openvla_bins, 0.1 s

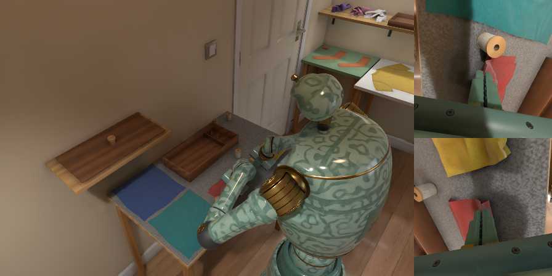R 228 144 1500, -27 55 79, 70 68 -23, 2. L 90 242 1381, -27 56 79, -69 -68 25, 2. Base. Camera 1106, -3 -78 -63

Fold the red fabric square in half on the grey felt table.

132 133 127 132 126 130 2 132 133 127 132 126 131 9 128 128 128
